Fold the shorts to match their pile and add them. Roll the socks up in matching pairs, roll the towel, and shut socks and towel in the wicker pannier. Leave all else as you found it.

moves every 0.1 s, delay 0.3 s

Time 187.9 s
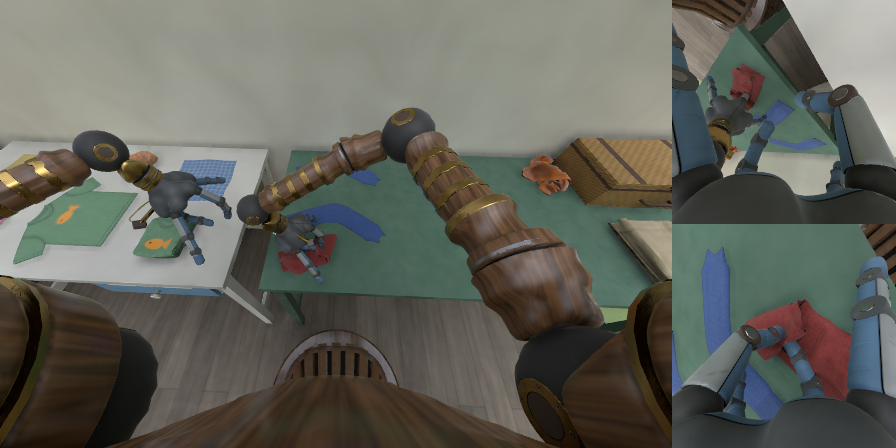C556 R485676344553585508416553488004t500489679i627500672m499512679r383500676e541572354 L411639347543590504410544491051t500535679i646500657m500465679r354500658e332568251 E500556

R499499499498500510500t500496500m500505501r490500493
R499498499499500510500
R499498499499500510500t500501500
R499498498498500510500
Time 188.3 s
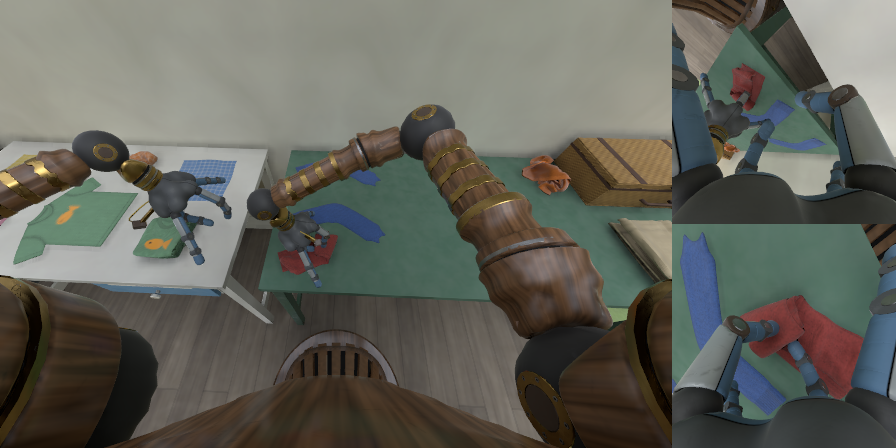C556 R484676344539592506409540486029t500475679i642500661m500524679r361500663e551570355 L411639347543590504410543491051t500535679i646500657m500465679r354500658e332568251 E500556

R499499499499500509500m500499500r499500499
R499499499499500507500
R498499499
R497500498
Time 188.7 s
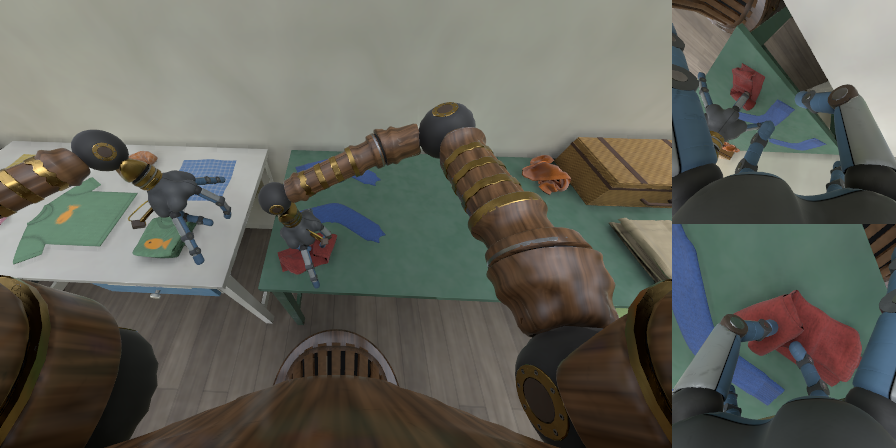C556 R482676344527596504405528486031t500475679i646500657m500525679r355500658e561571356 L411638347543590504410543491051t500535679i646500657m500465679r354500658e332568251 E500556

hold
hold
hold
R501496499500500502500 L502499511501506503500e503495522
